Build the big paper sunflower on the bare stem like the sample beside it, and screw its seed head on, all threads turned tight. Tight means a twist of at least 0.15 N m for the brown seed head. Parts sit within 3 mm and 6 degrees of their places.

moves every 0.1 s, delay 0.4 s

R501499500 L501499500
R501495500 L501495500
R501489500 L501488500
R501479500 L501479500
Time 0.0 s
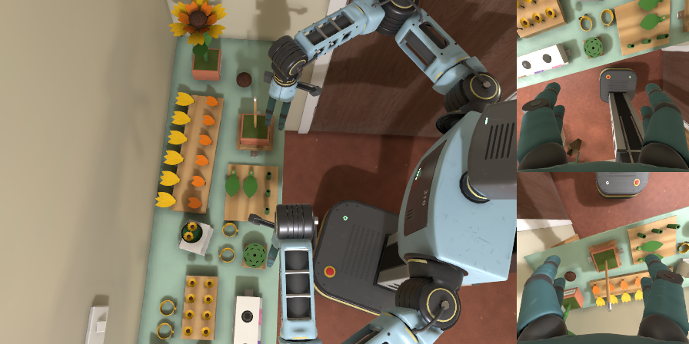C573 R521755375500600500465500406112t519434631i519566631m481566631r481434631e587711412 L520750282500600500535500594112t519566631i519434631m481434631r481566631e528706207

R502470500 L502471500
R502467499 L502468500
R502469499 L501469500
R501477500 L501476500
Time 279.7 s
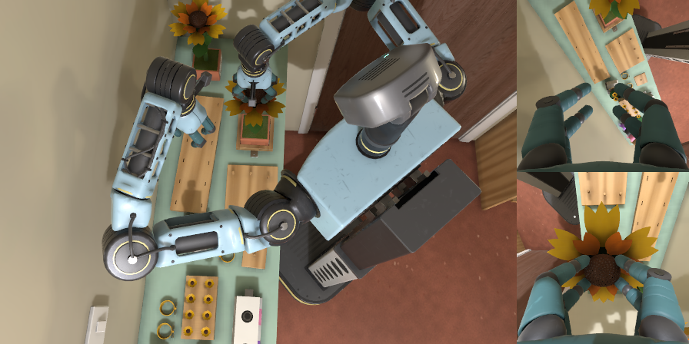C573 R503748378501600503400501507032t519475630i519524631m481525631r481475631e568694416 L467714337500600500582500443030t519523631i519477631m481477631r481523631e447688270

Ri502489497m502487496r502514496
Ri502489497m502487496r502514496
Ri502489497m502487496r502514496
R502501500i502489497m502487496r502514496
R502503500500501500500i502489497m502487496r502514496
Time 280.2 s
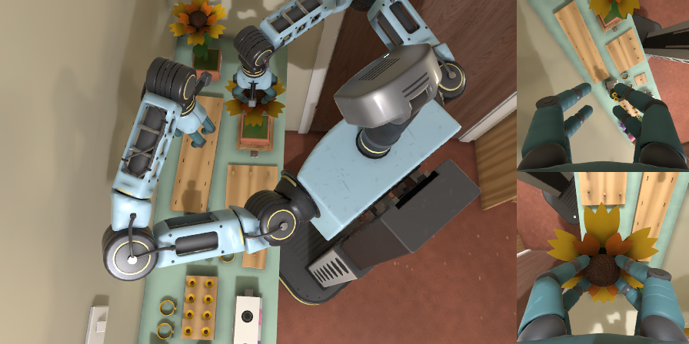C573 R503749378501600503400501507032t519475630i519524631m481525631r481475631e568694416 L467714337500600500582500443030t519523631i519477631m481477631r481523631e447688270

R502503500500508500500i502489497m502487496r502514496
R501502500500516500500i502489497m502487496r502514496
R501501500500522500500i502489497m502487496r502514496
R501501500500525500500i502489497m502487496r502514496
R502501500500526500500i502489497m502487496r502514496
R501501500500526501500i502489497m502487496r502514496
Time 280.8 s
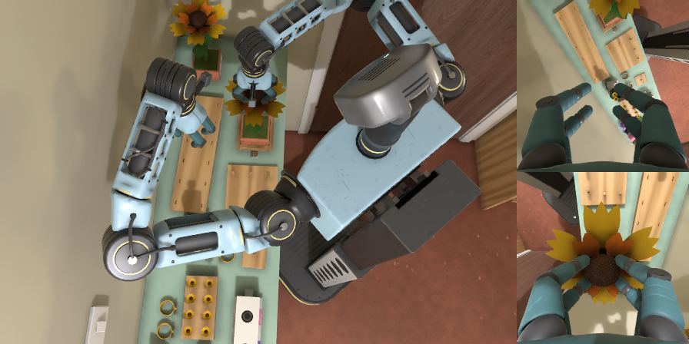C573 R503749378501600503401501512032t519475630i519524631m481525631r481475630e568695416 L467714337500600500582500443030t519523631i519477631m481477631r481523631e447688270

R501500500500526501500i502489497m502487496r502514496
R502500500500526501500i502489497m502487496r502514496
R502500500500526500500i502489497m502487496r502514496
R502501500500525500500i502489497m502487496r502514496
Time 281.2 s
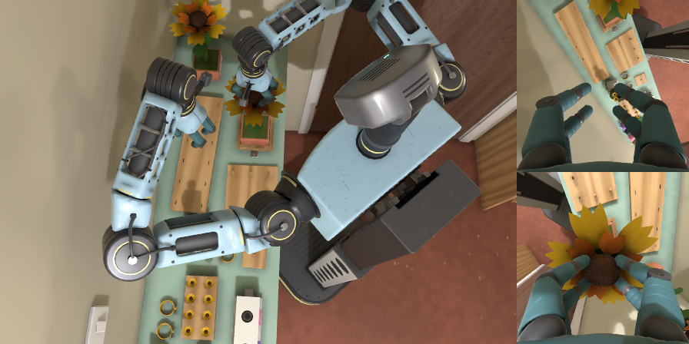C573 R503750378502600503409501542032t519476630i519524631m481525630r481475630e568694416 L467714337500600500582500443030t519523631i519477631m481477631r481523631e447688270

R502501500500525500500i502489497m502487496r502513496
R502500500500525501500i502489497m502487497r502513496
R502500500500526501500i502489497m502487497r502513496
R502500500500526500500i502489497m502487497r502513496
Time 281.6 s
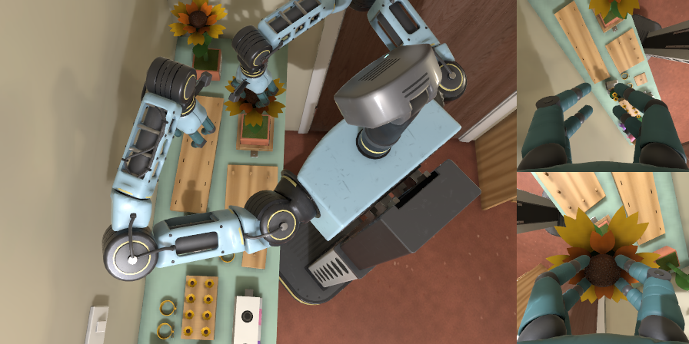C573 R503750378503600502423501564032t519476630i519524631m481525630r481475630e568694416 L467714337500600500582500443030t519523631i519477631m481477631r481523631e447688270

R501500500500526500500i502489497m502486496r502513496
R501501500500525500500i502489497m502486497r502513497
R502501500500525500500i502489497m502487497r502513497
R502500500500525500500i502489497m502487497r502513497
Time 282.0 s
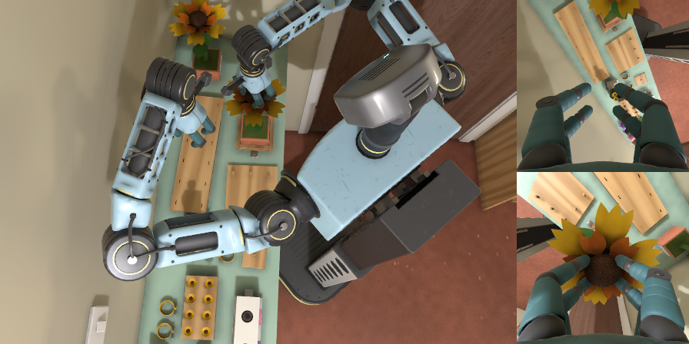C573 R503750378503600501445501583032t519476630i519524631m481525630r481475630e568693416 L467714337500600500582500443030t519523631i519477631m481477631r481523631e447688270

R502500500500525500500i502489497m502487496r502514496
R502500500500525501500i502489497m502487496r502514496
R502501500500525501500i502489497m502487496r502514496
R502500500500526500500i502489497m502487496r502514496
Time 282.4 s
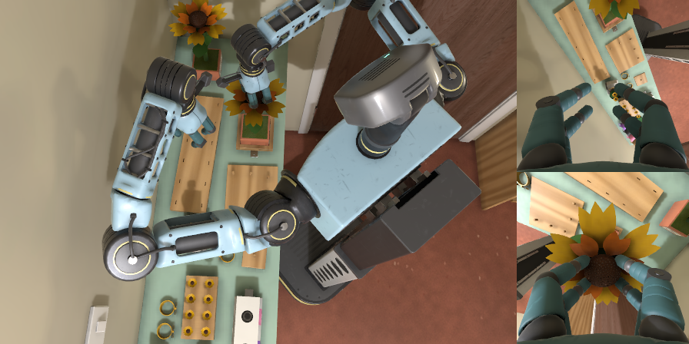C573 R503750378504600500471501596032t519476630i519524631m481525631r481475630e568693416 L467714337500600500582500443030t519523631i519477631m481477631r481523631e447688270

R502500500500526500500i502489497m502487497r502513496
R502500499500525500500i502489497m502487497r502513496
R502501499500525500500i502489497m502487497r502513496
R502501499500525500500i502489497m502487497r502513497
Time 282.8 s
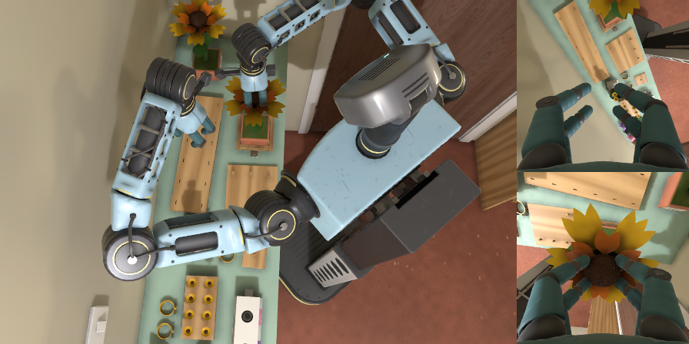C573 R503750379503600499500501600032t519476630i519524631m481525630r481475630e569692416 L467714337500600500582500443030t519523631i519477631m481477631r481523631e447688270

R502500500500525500500i502488497m502486497r502513497
R502500500500525500500i502488497m502486497r502513497
R501500499500526500500i502488497m502487496r502513496
R501501499500526500500t499507498i502489497m502487496r502514496
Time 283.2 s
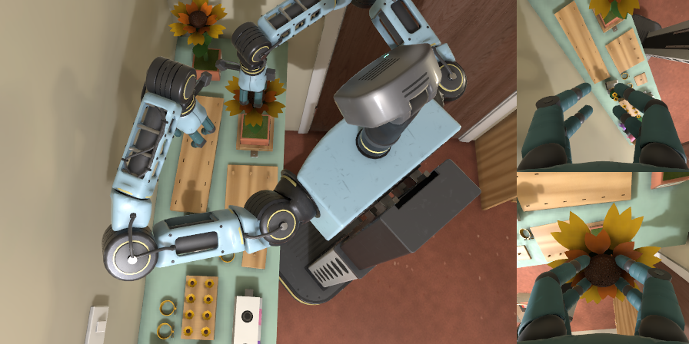C573 R503750379503600498529501596032t519476630i519524631m481525630r481475630e569691416 L467714338500600500582500443030t519523631i519477631m481477631r481523631e447688270

R501500499500526500500i502489497m502487496r502514496
R502500499500525500500i502488496m502486496r502513496
R502500499500525500500i502488497m502486497r502513497
R502500499500524500500i502488497m502486497r502513497
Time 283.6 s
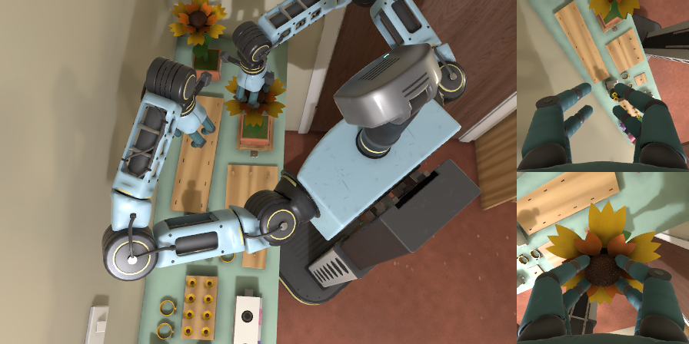C573 R503750379503600497556501583032t519476630i519524631m481525631r481475630e569691416 L467714337500600500582500443030t519523631i519477631m481477631r481523631e447688270

R502500500500517500500i502488497m502486497r502513497
Ri502488497m502486496r502513496
Ri502488497m502486496r502513496
Ri502488497m502486496r502513496
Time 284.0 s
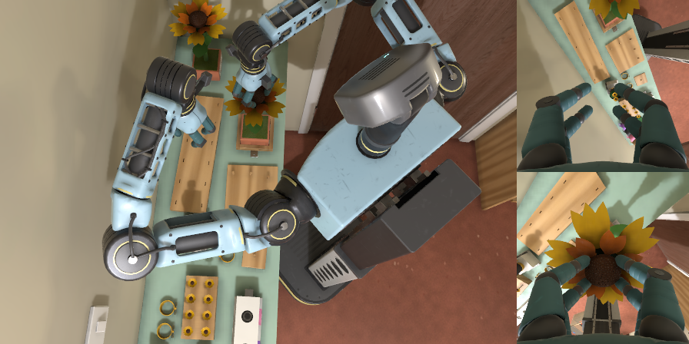C573 R503750379502600497577501563032t519476630i519524631m481525631r481475630e570690416 L467714338500600500582500443030t519523631i519477631m481477631r481523631e447688270

R501500499501500501500i502488497m502486496r502513496
Ri502488497m502486496r502513496
Ri502488496m502486496r502513496
R501500499500500500500i502488496m502486496r502513496
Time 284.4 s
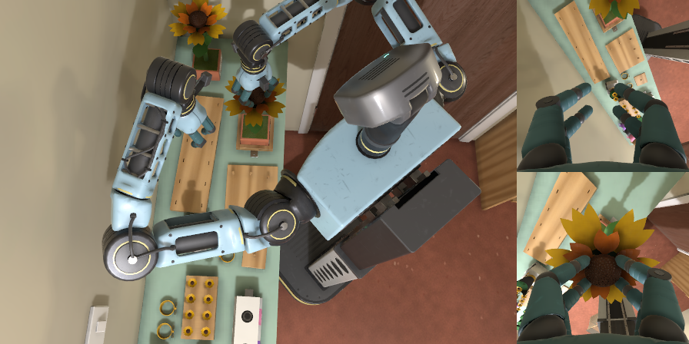C573 R503750379502600496584500554032t519476630i519524631m481525631r481475630e570689416 L467714337500600500582500443030t519523631i519477631m481477631r481523631e447688270

Rt500503499i501494498m501493498r501507498
Rt500501500i500500501m500500501r500500501
Rt500498500i500502500m500502500r500498500
Rt500496500i500503500m500503500r500496500
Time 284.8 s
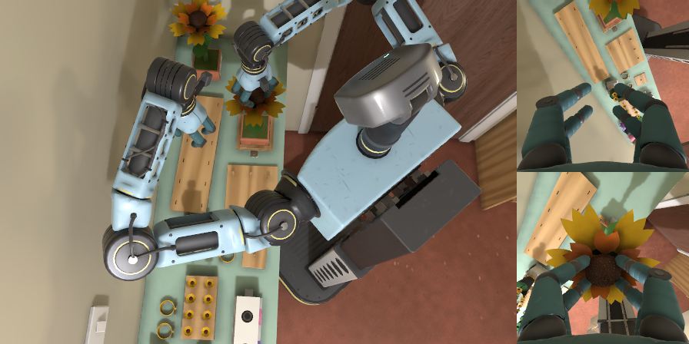C573 R503750379501600497584500554032t519476630i519524631m481525631r481475630e570689416 L467714338500600500582500443030t519523631i519477631m481477631r481523631e447688270

R502501500
Rr500498500
R502500500i500501500
hold
Rm500501500
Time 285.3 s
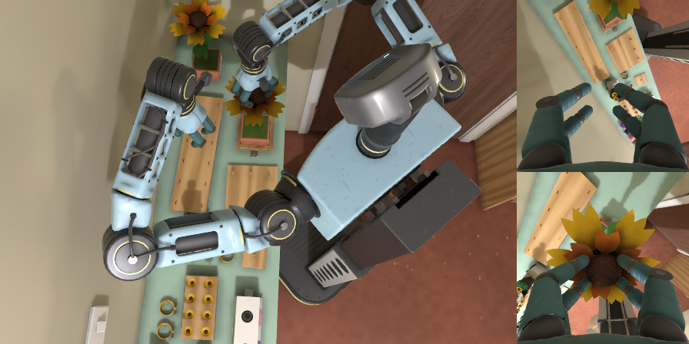C573 R503750378501600497584500554038t519473630i519528631m481529631r481472630e570689416 L467714337500600500582500443030t519523631i519477631m481477631r481523631e447688270

R501498500
R502497500501500501500
R502494500502500501500i500501500
R502494499503488502500t500499501i500501500
R502494499502466501500t500498501r500499500
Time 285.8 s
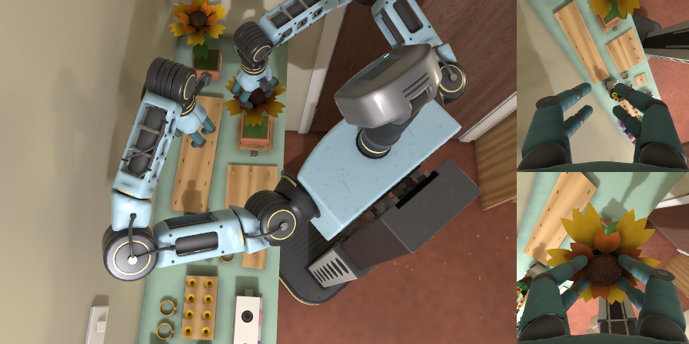C573 R503750378501600497584500554040t519472630i519528631m481529631r481471630e570689416 L467714337500600500582500443030t519523631i519477631m481477631r481523631e447688270

R502496499501445501500i500501500
R501498500500433500500
R501499500500429500500
R501500500500428500500r500499501
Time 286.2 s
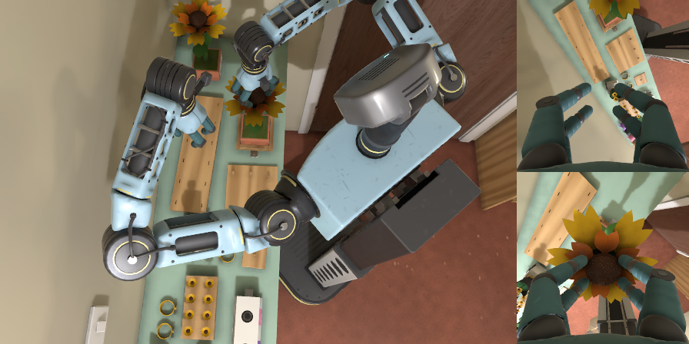C573 R503748378500600499581500559042t519471631i519529631m481530631r481471630e570689416 L467714337500600500582500443030t519523631i519477631m481477631r481523631e447688270

R502499500500428500500e499506501
R502500500500428500500
R502499500500428500500
R502500500500427500500
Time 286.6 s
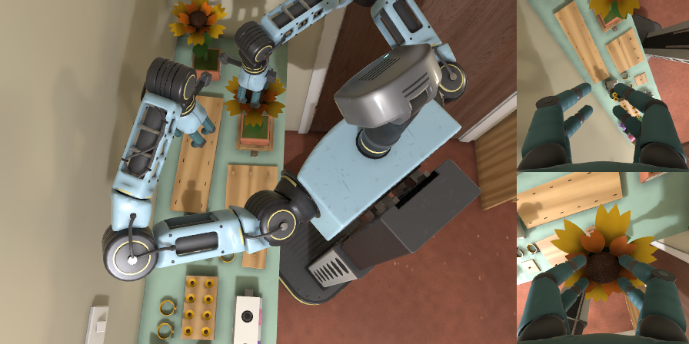C573 R503748378500600500520500598043t519470631i519530631m481530631r481470630e569692417 L467714337500600500582500443030t519523631i519477631m481477631r481523631e447688270

R502499500500427500500
R501500500500428500500
R501500500500428500500
R501502500500428500500
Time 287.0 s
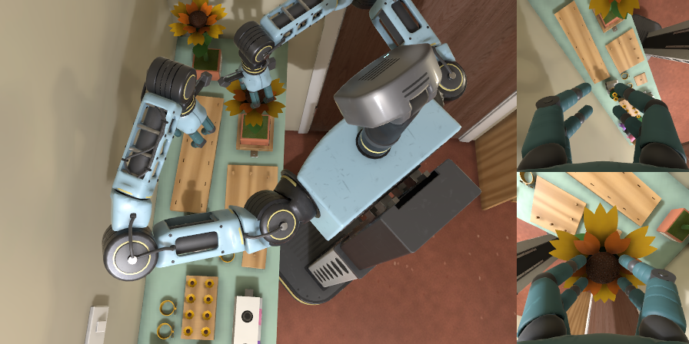C573 R503747378500600500441500581043t519470631i519530631m481530631r481470631e569694417 L467714337500600500582500443030t519523631i519477631m481477631r481523631e447688270

R502503499500440500500
R502504499500462500500
hold
R502502500
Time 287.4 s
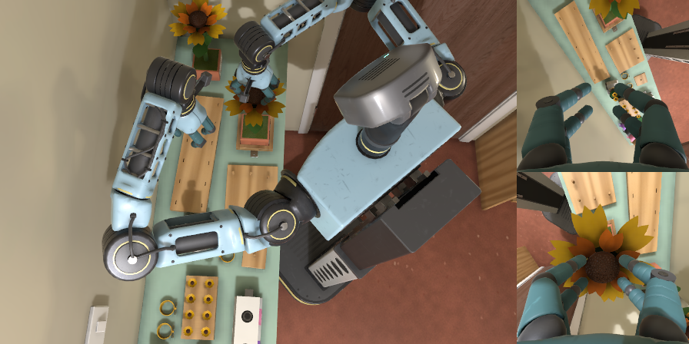C573 R503748379500600500401500511043t519470631i519530631m481530631r481470631e569697417 L467714337500600500582500443030t519523631i519477631m481477631r481523631e447688270

R501500500500499500500
R501500500
hold
hold
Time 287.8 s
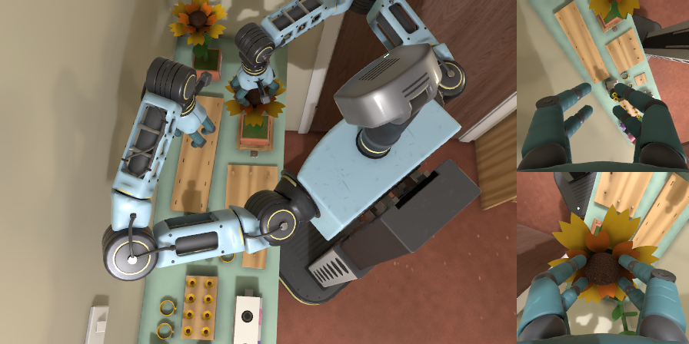C573 R503749378500600500405500468043t519470631i519530631m481530631r481470631e569698417 L467714337500600500582500443030t519523631i519477631m481477631r481523631e447688270

R502500500t500505500i500495500m500495500r500506500
R502501499500504500500
R502501499500522500500t500505500e501496500
R502500499500544500500t500499500i500501500m500499500r500501500
R501500500500561500500t500504499i500494499m500494499r500507498
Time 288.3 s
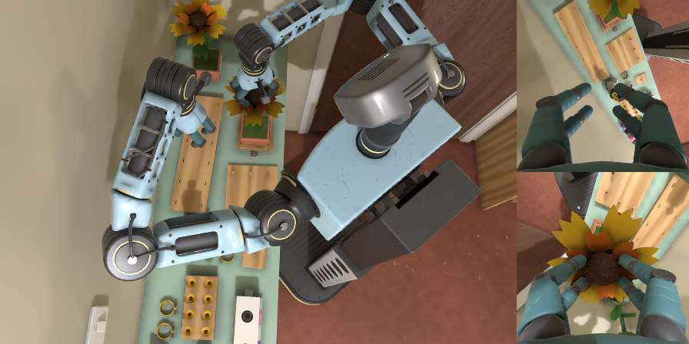C573 R503749378500600500405500468042t519471631i519529631m481529631r481470631e569699417 L467714337500600500582500443030t519523631i519477631m481477631r481523631e447688270

R501500500500568501500t500508498i500487497m500487497r500513496
R502500500500569501500t500512497i500483495m500482495r500518495
R502500499500570501500
R502499499500570500500r500517495
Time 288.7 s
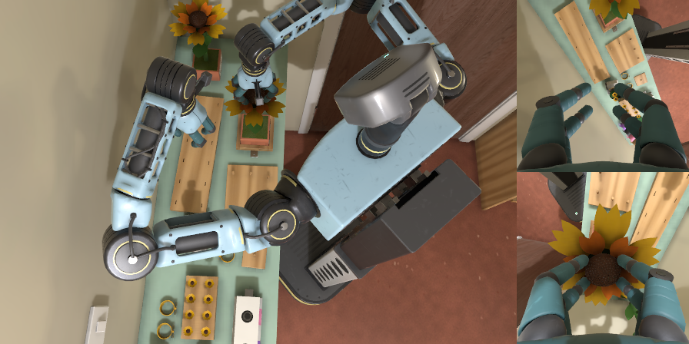C573 R503749378501600500400501506037t519473631i519527631m481527631r481473631e569697417 L467714338500600500582500443030t519523631i519477631m481477631r481523631e447688270

R501499500500570500500e500491498
R501499500500570500500
R502499499500570500500
R502499499500570500500
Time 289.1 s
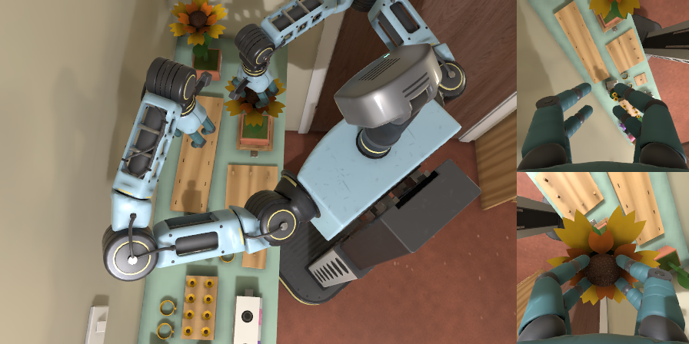C573 R503749378500600500434500575034t519475631i519525631m481525631r481475631e569696417 L467714337500600500582500443030t519523631i519477631m481477631r481523631e447688270

R502499500500570500500
R502499500501570500500
R502499499501571500500
R501499499501571500500e500489497
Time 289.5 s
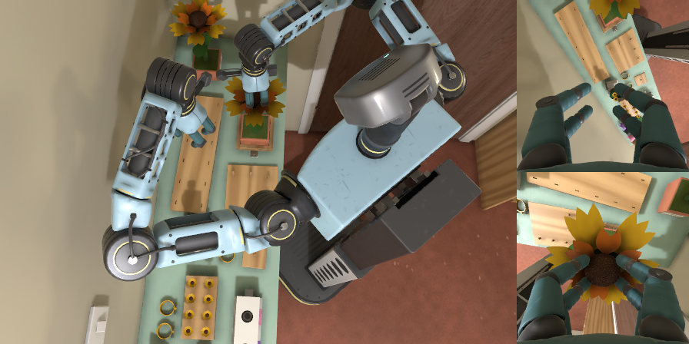C573 R503749378501600500508500600034t519475631i519525631m481525631r481475631e569693417 L467714337500600500582500443030t519523631i519477631m481477631r481523631e447688270

R501499499500570501500
R502499500500570501500
R502499500500570500500
R501499500500570500500
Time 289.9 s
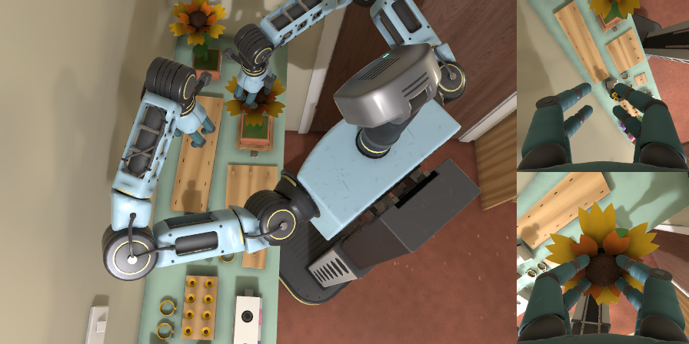C573 R503750378501600500578499563034t519475631i519525631m481525631r481475631e569690416 L467714337500600500582500443030t519523631i519477631m481477631r481523631e447688270

R501499499500570500500
R501499499501570500500e500486494
R502499499501570500500
R501499500500571500500
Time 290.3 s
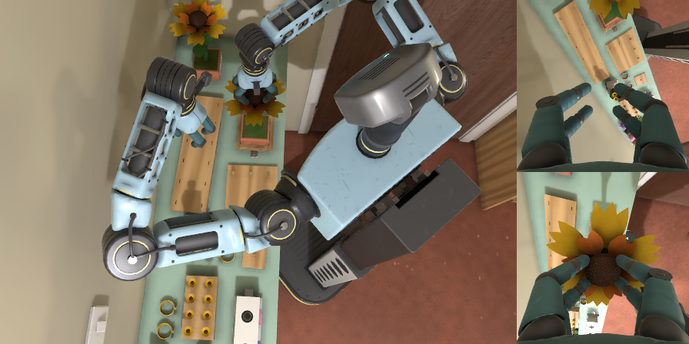C573 R503750378501600500599499488034t519475631i519525631m481525631r481475631e570687415 L467714338500600500582500443030t519523631i519477631m481477631r481523631e447688270

R501499500500570500500
R501499500500570500500
R502499499500570500500
R501499499500570500500
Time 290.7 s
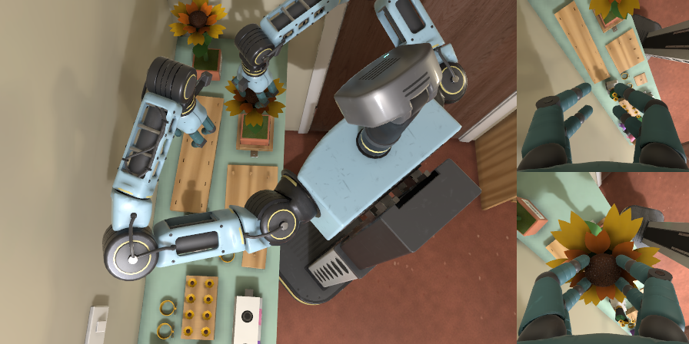C573 R503750378500600500560500420034t519475631i519525631m481525631r481475631e570682413 L467714337500600500582500443030t519523631i519477631m481477631r481523631e447688270

R502499500500567500500
R501499500500548500500
R501499500500527500500
R501499500
